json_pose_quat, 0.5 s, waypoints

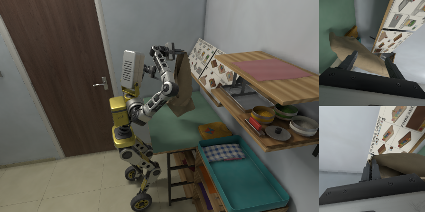R 430 -45 1463, 98 11 -17, -11 -44 -89, 4. L 379 302 1169, 65 -73 -21, 27 -4 96, 80. Base. Camera -101 -1217 1826, 24 81 -53, 95 -31 -5
{"right": {"position": [0.430, -0.045, 1.463], "rotation": [0.374, -0.667, 0.374, -0.524], "gripper": 0.004}, "left": {"position": [0.379, 0.302, 1.169], "rotation": [0.604, 0.701, 0.339, 0.170], "gripper": 0.080}, "base": [0.000, 0.000, 0.000]}

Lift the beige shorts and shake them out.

{"right": {"position": [0.430, -0.044, 1.463], "rotation": [0.375, -0.667, 0.374, -0.525], "gripper": 0.005}}
